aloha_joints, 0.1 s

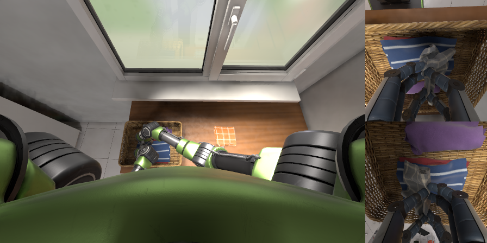R joints -59 16 59 38 -48 124, 295 245 134, -7 2 -100, 12 -99 -3, 0, tips 0 -5 145, 12 11 145, -12 8 147. L joints -27 -37 106 -42 -82 -57, 218 243 133, 13 1 -99, 14 99 3, 0, tips 0 4 144, 12 -9 144, -12 -6 147. Torso joints 841. Base. Head 0 69. Camera 87 2 1071, 36 0 -93, 0 -100 0
[-0.478, -0.641, 1.848, -0.728, -1.432, -0.995, 0.00, 0.000, 0.004, 0.144, 0.012, -0.009, 0.144, -0.012, -0.006, 0.147, -1.023, 0.273, 1.030, 0.655, -0.839, 2.166, 0.00, 0.000, -0.005, 0.145, 0.012, 0.011, 0.145, -0.012, 0.008, 0.147, 0.841, 0.000, 0.000, 0.000, -0.001, 1.200]

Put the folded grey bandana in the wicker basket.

[-0.638, -0.599, 1.794, -0.682, -1.522, -0.876, 0.00, 0.000, -0.014, 0.134, 0.012, 0.001, 0.140, -0.012, 0.012, 0.138, -0.993, 0.220, 1.063, 0.692, -0.831, 2.105, 0.00, 0.000, 0.015, 0.133, 0.012, -0.003, 0.139, -0.012, -0.010, 0.138, 0.841, 0.000, 0.000, 0.000, -0.001, 1.199]
